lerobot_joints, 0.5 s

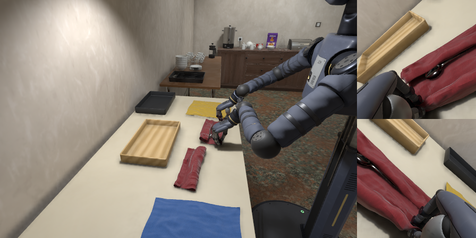R joints 33 53 -63 111 23 -57 56, 491 -218 824, -1 0 -100, 99 13 -1, 0, tips 14 33 123, 20 45 124, 4 44 124, -13 47 122, -27 49 110. L joints 43 20 -79 102 9 -88 85, 472 16 821, -1 0 -100, -99 -13 1, 0, tips 15 -38 125, 22 -49 125, 3 -46 125, -13 -47 122, -28 -49 110. Torso joints 753. Base. Camera 375 970 1409, 29 -85 -44, -95 -32 -1
{"right_j1.pos": 32.9, "right_j2.pos": 53.1, "right_j3.pos": -63.2, "right_j4.pos": 110.7, "right_j5.pos": 22.9, "right_j6.pos": -57.4, "right_j7.pos": 56.0, "right_grip.pos": 0, "right_thumb_x.pos": 14.3, "right_thumb_y.pos": 33.4, "right_thumb_z.pos": 122.7, "right_index_x.pos": 20.0, "right_index_y.pos": 44.9, "right_index_z.pos": 123.7, "right_middle_x.pos": 4.4, "right_middle_y.pos": 44.2, "right_middle_z.pos": 124.2, "right_ring_x.pos": -12.9, "right_ring_y.pos": 47.0, "right_ring_z.pos": 121.8, "right_little_x.pos": -27.2, "right_little_y.pos": 49.3, "right_little_z.pos": 109.6, "left_j1.pos": 42.7, "left_j2.pos": 19.7, "left_j3.pos": -79.5, "left_j4.pos": 102.2, "left_j5.pos": 9.2, "left_j6.pos": -88.3, "left_j7.pos": 85.2, "left_grip.pos": 0, "left_thumb_x.pos": 14.5, "left_thumb_y.pos": -38.0, "left_thumb_z.pos": 125.2, "left_index_x.pos": 22.3, "left_index_y.pos": -49.1, "left_index_z.pos": 125.3, "left_middle_x.pos": 2.6, "left_middle_y.pos": -46.2, "left_middle_z.pos": 124.9, "left_ring_x.pos": -12.8, "left_ring_y.pos": -47.0, "left_ring_z.pos": 121.9, "left_little_x.pos": -28.1, "left_little_y.pos": -49.3, "left_little_z.pos": 109.6, "t1.pos": 753.1, "forward.pos": 0.0, "left.pos": 0.0, "turn_left.pos": 0.0}

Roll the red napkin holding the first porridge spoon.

{"right_j1.pos": 39.1, "right_j2.pos": 51.7, "right_j3.pos": -63.3, "right_j4.pos": 109.0, "right_j5.pos": 33.1, "right_j6.pos": -63.4, "right_j7.pos": 50.6, "right_grip.pos": 0, "right_thumb_x.pos": 17.4, "right_thumb_y.pos": 56.2, "right_thumb_z.pos": 113.7, "right_index_x.pos": 19.3, "right_index_y.pos": 31.7, "right_index_z.pos": 117.6, "right_middle_x.pos": 5.2, "right_middle_y.pos": 38.5, "right_middle_z.pos": 121.2, "right_ring_x.pos": -12.9, "right_ring_y.pos": 47.0, "right_ring_z.pos": 121.8, "right_little_x.pos": -27.1, "right_little_y.pos": 49.3, "right_little_z.pos": 109.6, "left_j1.pos": 45.0, "left_j2.pos": 19.6, "left_j3.pos": -75.6, "left_j4.pos": 101.6, "left_j5.pos": 16.9, "left_j6.pos": -89.8, "left_j7.pos": 81.0, "left_grip.pos": 0, "left_thumb_x.pos": 18.3, "left_thumb_y.pos": -69.7, "left_thumb_z.pos": 110.7, "left_index_x.pos": 18.7, "left_index_y.pos": -31.9, "left_index_z.pos": 117.4, "left_middle_x.pos": 5.0, "left_middle_y.pos": -40.0, "left_middle_z.pos": 121.1, "left_ring_x.pos": -12.8, "left_ring_y.pos": -47.7, "left_ring_z.pos": 121.9, "left_little_x.pos": -28.0, "left_little_y.pos": -49.3, "left_little_z.pos": 109.6, "t1.pos": 753.6, "forward.pos": 0.0, "left.pos": 0.0, "turn_left.pos": 0.0}
